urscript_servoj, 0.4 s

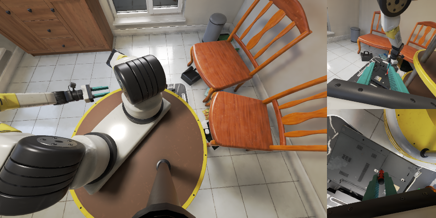R joints 17 114 -41 104 -37 -51 -149, 196 -385 383, 0 0 -100, 6 100 0, 16. L joints 22 83 24 94 29 50 30, 456 -98 706, -39 -85 -34, -91 42 0, 40. Camera -100 -43 1375, 23 -28 -93, -77 -64 0
servoj([0.2966, 1.9952, -0.7160, 1.8122, -0.6404, -0.8885, -2.5962]) # right
rq_move(217) # right
servoj([0.3785, 1.4424, 0.4235, 1.6382, 0.5113, 0.8768, 0.5278]) # left
rq_move(162) # left

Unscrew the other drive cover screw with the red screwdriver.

servoj([0.3010, 1.9823, -0.7096, 1.8259, -0.6350, -0.8872, -2.5846]) # right
rq_move(254) # right
